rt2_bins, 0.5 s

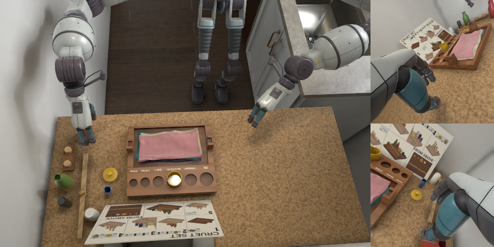R 768 -615 170, 2 1 -100, 100 1 2, 76, tips 21 9 153, 30 106 155, 6 106 155. L 710 40 132, 23 -19 -95, -72 62 -30, 40, tips 21 -28 153, 30 -88 155, 6 -88 154. Base. Camera 1214 -303 1214, -40 4 -91, 3 100 3

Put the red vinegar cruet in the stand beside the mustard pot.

0 100 81 118 128 128 128 91 128 128 128 128 128 128 128 128 128 128 128 128 128 128 128 170 128 128 128 128 128 128 128 128 128 128 128 128
